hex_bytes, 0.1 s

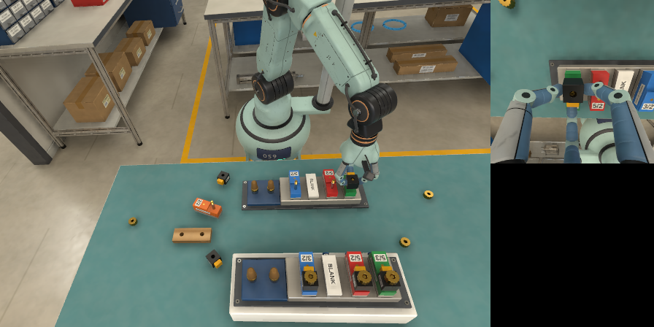R 246 656 490, 2 100 -2, -85 3 53, 30, tips 0 -22 146, 21 13 146, -19 11 146. Base. Camera 758, -6 76 65, 100 8 0

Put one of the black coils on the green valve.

800802820800800800E4E800800800800800800800800800800800800
